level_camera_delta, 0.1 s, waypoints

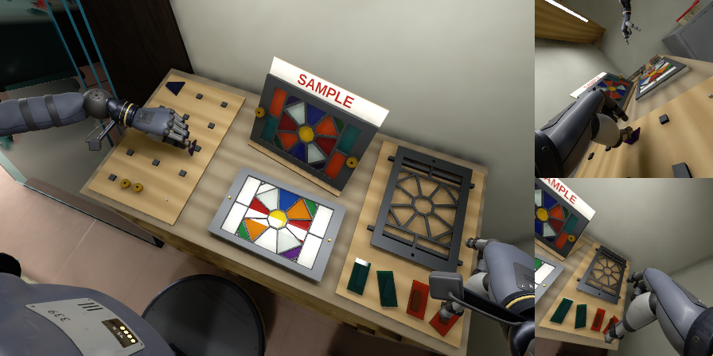R 277 458 47, 0 100 0, 54 0 84, 72, tips 15 -12 123, 15 106 124, 6 44 74, -10 40 66, -21 39 60. L -236 652 402, 55 83 -8, -80 55 24, 4, tips 15 -33 124, 16 -60 125, 6 -43 74, -10 -41 66, -22 -39 59. Base. Camera 708, -2 91 42, 100 3 0

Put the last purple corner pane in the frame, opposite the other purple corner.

R500500500500500500499t500500500i500500500m500500500r500500500l500500500 L492517512491488497501t500500500i500499500m500500499l500500500 B500500501
